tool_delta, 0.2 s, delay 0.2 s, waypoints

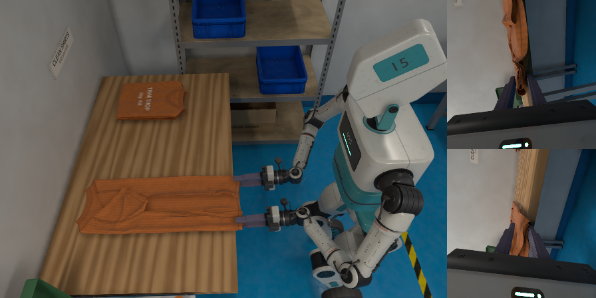R 32 1300 906, -99 14 -1, 14 99 0, 35. L 36 1301 704, -99 14 -2, 14 99 0, 30. Base. Camera 2071, -2 76 64, 100 2 0

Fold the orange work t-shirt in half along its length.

R500506499499500500465 L500506499500500500477 B500500500
